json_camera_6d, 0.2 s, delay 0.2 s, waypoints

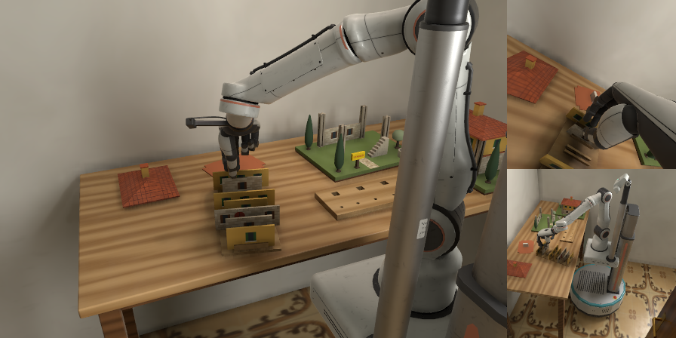R -59 -2 1151, 2 84 54, -11 -54 84, 10, tips 21 51 177, 34 82 178, 9 82 178, -14 57 93, -30 55 84. Base. Camera 621, -3 -89 -46
{"arm": {"position": [-0.059, -0.002, 1.151], "rotation": [-0.994, 0.073, -0.080, -0.107, -0.536, 0.838], "gripper": 0.010, "thumb": [0.021, 0.051, 0.177], "index": [0.034, 0.082, 0.178], "middle": [0.009, 0.082, 0.178], "ring": [-0.014, 0.057, 0.093], "little": [-0.030, 0.055, 0.084]}, "base": [0.000, 0.000, 0.000]}

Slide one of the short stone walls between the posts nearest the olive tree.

{"arm": {"position": [-0.057, 0.014, 1.157], "rotation": [-0.993, 0.079, -0.092, -0.120, -0.530, 0.839], "gripper": 0.009, "thumb": [0.021, 0.051, 0.177], "index": [0.034, 0.081, 0.178], "middle": [0.009, 0.082, 0.178], "ring": [-0.014, 0.058, 0.092], "little": [-0.030, 0.055, 0.084]}, "base": [0.000, 0.000, 0.000]}
